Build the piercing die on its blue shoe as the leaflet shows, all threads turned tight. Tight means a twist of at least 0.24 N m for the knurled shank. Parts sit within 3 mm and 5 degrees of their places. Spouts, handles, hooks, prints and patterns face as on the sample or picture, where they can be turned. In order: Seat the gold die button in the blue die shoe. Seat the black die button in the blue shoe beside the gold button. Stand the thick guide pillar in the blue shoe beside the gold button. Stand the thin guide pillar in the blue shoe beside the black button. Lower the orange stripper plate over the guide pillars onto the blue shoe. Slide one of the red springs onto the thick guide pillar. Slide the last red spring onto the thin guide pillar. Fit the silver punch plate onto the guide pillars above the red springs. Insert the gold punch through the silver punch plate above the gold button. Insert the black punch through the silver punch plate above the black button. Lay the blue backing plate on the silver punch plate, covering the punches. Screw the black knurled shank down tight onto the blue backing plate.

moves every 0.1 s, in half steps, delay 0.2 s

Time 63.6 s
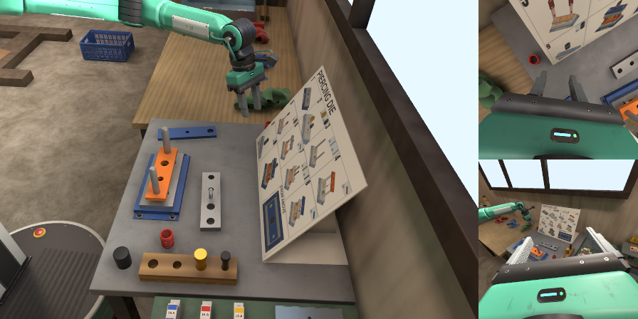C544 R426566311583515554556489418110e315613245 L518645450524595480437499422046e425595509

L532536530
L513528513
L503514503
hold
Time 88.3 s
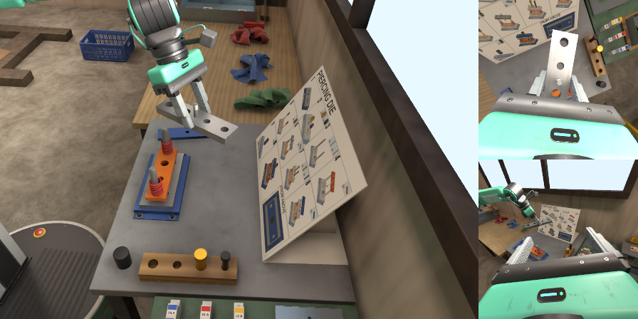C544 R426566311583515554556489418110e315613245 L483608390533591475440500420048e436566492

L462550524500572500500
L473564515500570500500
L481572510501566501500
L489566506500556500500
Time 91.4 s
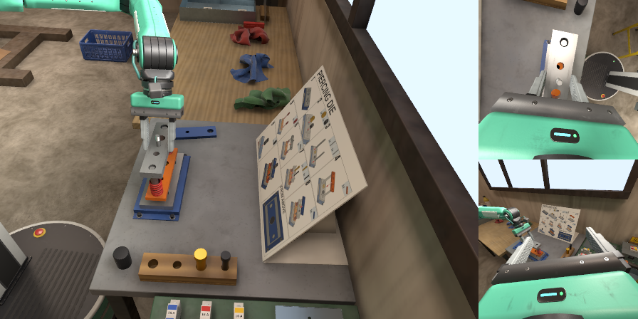C544 R426566311583515554556489418110e314613246 L459638396498591459400499503048e428585507

L497518503e499510499
L497512503e500506497
L497508503
hold
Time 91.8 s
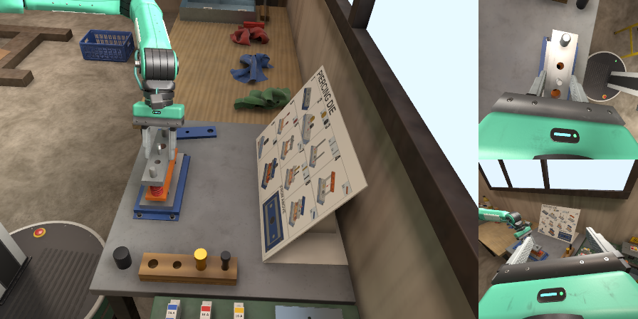C544 R426566311583515554556489418110e315613245 L458644396498591459400499503048e428588507

hold
hold
hold
L499494504
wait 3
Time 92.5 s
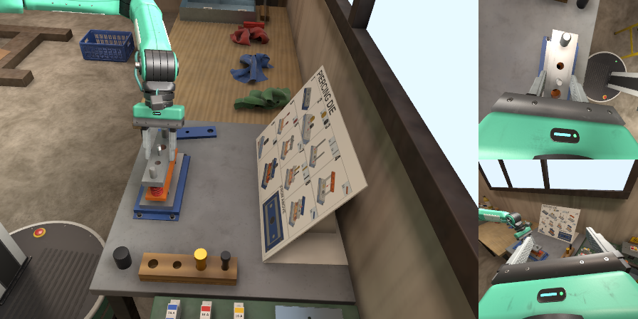C544 R426566311583515554556489418110e315613245 L459645397498591459400500503048e428588507

L497492503
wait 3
L497492503499500499514
L499498501
L497500503500500500500
hold
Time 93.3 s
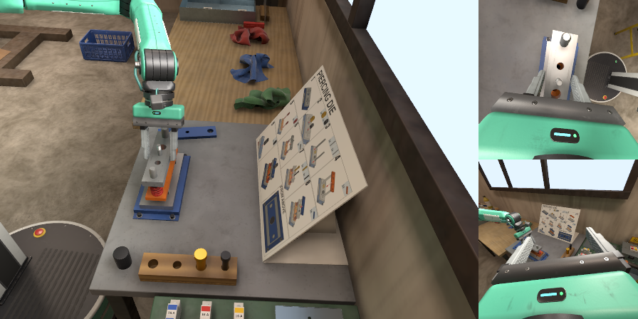C544 R426566311583515554556489418110e315613245 L459644397499591458400500503062e427588507

hold
L499496501
L499488501
L499466499
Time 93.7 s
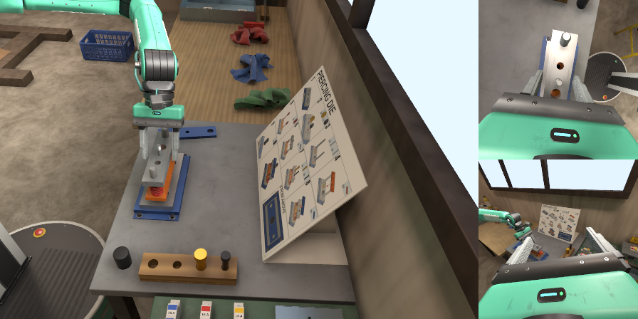C544 R426566311583515554556489418110e315613245 L458645397499591458400500503062e427588507

L501444496501496499482
L509430480503488500500
L517428461503480500500
L530440440503474500500
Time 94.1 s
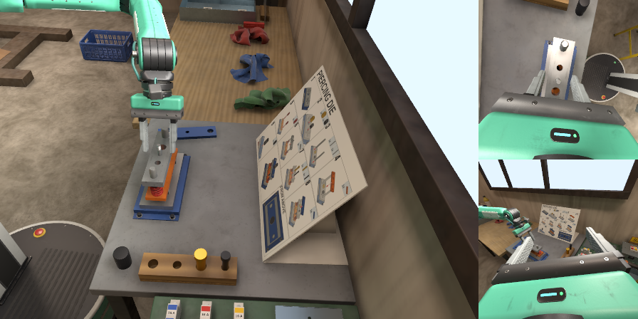C544 R426566311583515554556489418110e315613245 L459636396500591459400500500045e428585507

L538458424504470501500
L542478414504466501500
L542496411506464500500
L544510413504464499500
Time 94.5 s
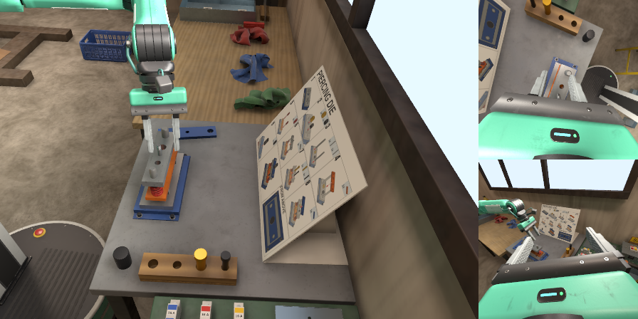C544 R426566311583515554556489418110e315613245 L467625381507592462402499480044e435578494

L542520414503464500500
L542526417503464500500
L541530418504464501500
L541534418504466501500
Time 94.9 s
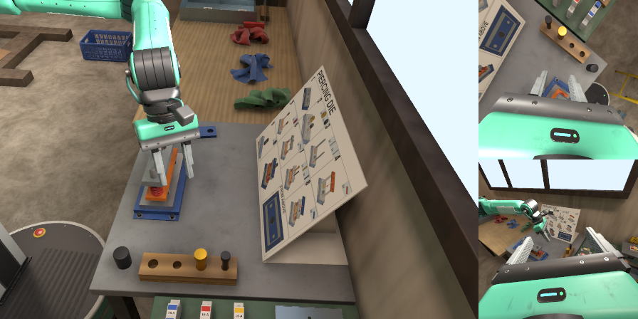C544 R426566311583515554556489418110e315613245 L475627364514594468410499457044e441577471

L541538418503468500500
L535542427501472501500
L528548442501476501500
L519544465501484499500
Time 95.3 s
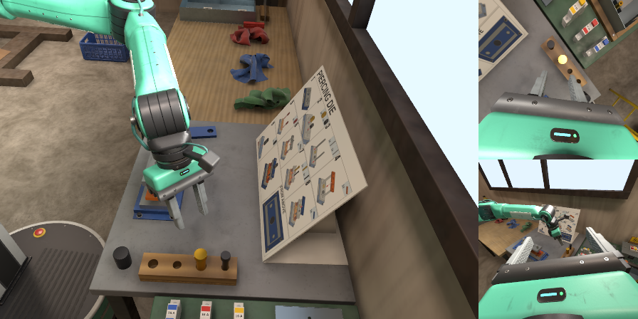C544 R426566311583515554556489418110e315613245 L485636343520595476425499434044e441579447

L507534485
L503520497
hold
hold
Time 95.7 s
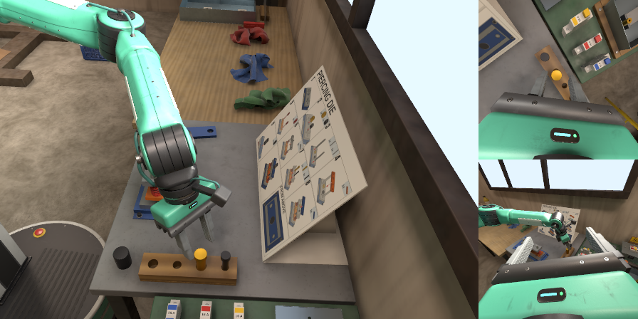C544 R426566311583515554556489418110e315613245 L489644335522595479432500427044e438583432

hold
hold
hold
hold
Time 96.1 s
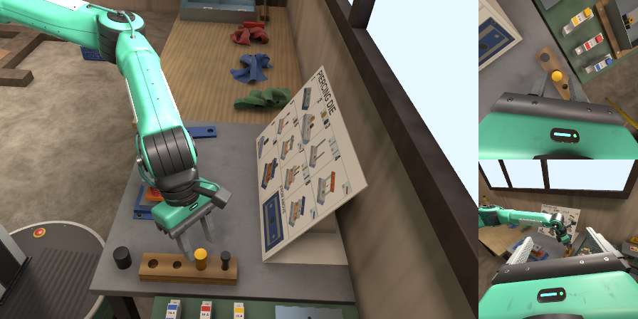C544 R426566311583515554556489418110e315613245 L489645335522595479432500427044e438583432

hold
L497508503
L499518504
L500524503
L500524503
L499520501
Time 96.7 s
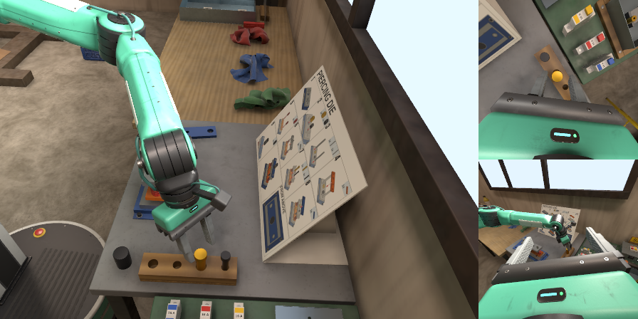C544 R426566311583515554556489418110e315613245 L489647336522595479432500427044e438585432

L497514503
L497506503
hold
hold
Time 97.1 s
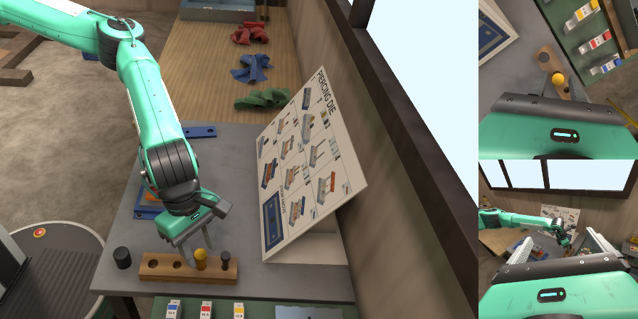C544 R426566311583515554556489418110e315613245 L489652336522595479432500427044e437587431

L499498501497500500460
L499498501497500500460
L497498503500500500460
L497496503500500500475
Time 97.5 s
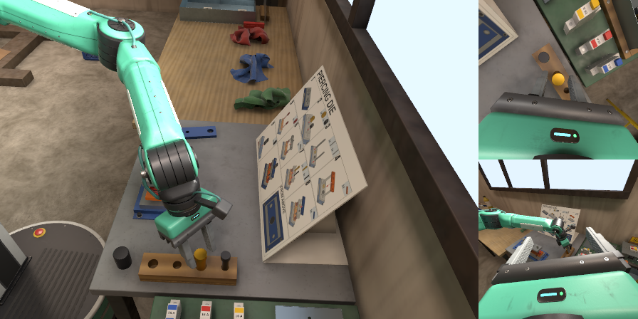C544 R426566311583515554556489418110e315613245 L489653336522595478432499427031e437588432

L497496503500500500500
hold
L497490503
L499480501
L499466501
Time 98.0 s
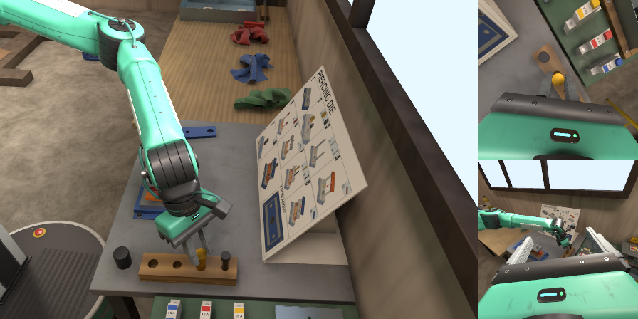C544 R426566311583515554556489418110e315613245 L489653336522595478432499427025e437588432

L497456503
L494444511500502500500
L488430522500506500500
L481426541500508500500
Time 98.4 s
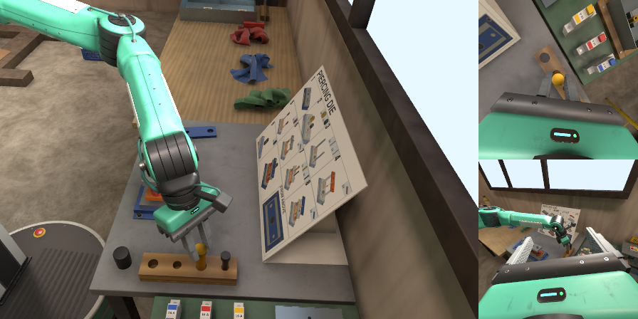C544 R426566311583515554556489418110e315613245 L489647336522595479432499427025e438584432

L472426560500510500500
L468430573500512500500
L465434579500514500500
L464438580500514500500
